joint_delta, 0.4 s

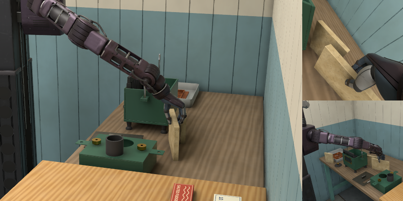R joints 68 52 -101 50 121 -26 -34, 582 -397 110, 0 0 -100, 97 23 0, 12, tips 13 27 104, 17 53 105, 3 51 105, -11 49 103, -24 49 92. Torso joints 710. Base. Camera 513 -1968 683, -1 95 -30, 100 2 3

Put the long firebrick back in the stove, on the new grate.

R550527466555456495565488t503529486i499483494m500492496r501494498l500500500 B500500500
